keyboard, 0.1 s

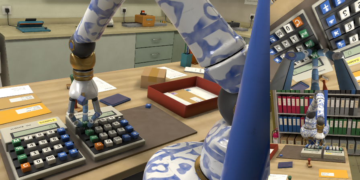R -138 410 756, 1 100 1, -92 1 40, 18, tips 0 -18 146, 13 8 145, -15 9 146. Base. Camera 487, 2 36 93, 100 -6 0

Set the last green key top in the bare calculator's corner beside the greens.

> f1 x14 thumb 0 -4 2 index 3 1 1 middle -4 4 2
